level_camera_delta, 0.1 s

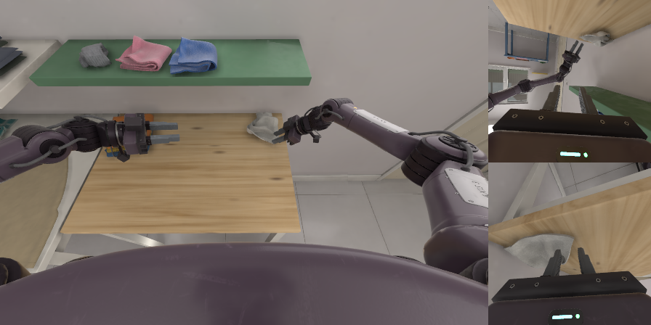R 142 617 513, -60 76 23, -26 8 -96, 32. L -202 395 349, 92 27 29, -31 0 95, 36. Base. Head 0 58. Camera 664, 0 85 53, 100 0 0

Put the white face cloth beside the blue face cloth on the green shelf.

R491513505500500500500 L500500500 B500500500
